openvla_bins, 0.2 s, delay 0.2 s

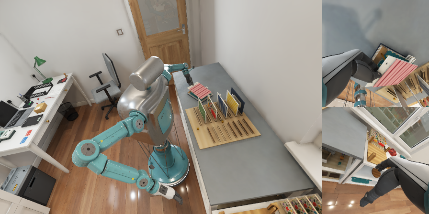R 51 480 831, 20 71 68, 91 13 -40, 96, tips 15 -12 123, 21 106 124, 4 106 125. L 330 -226 1606, 29 72 -63, -10 -63 -77, 0, tips 16 -40 124, 22 -51 126, 7 -52 124. Base. Camera 1076, -20 -71 -68

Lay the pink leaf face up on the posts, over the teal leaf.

128 128 128 128 128 128 255 128 128 128 128 128 128 128 128 128 129 130 129 128 128 128 0 128 128 128 128 128 128 128 128 128 128 128 128
